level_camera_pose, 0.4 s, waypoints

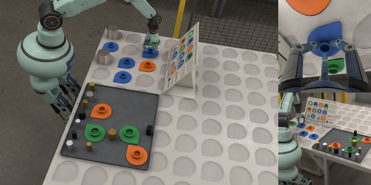R 174 1264 1543, 2 100 -3, -58 4 81, 31, tips 0 -23 146, 21 12 146, -20 12 146. Base. Camera 1292, 5 74 67, 100 -7 0
R544816636502600497442504581031t500500500i500500500m500500500 B500500500

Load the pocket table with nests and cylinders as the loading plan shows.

R543818636502600497442504581016t500516493i481487490m519488490
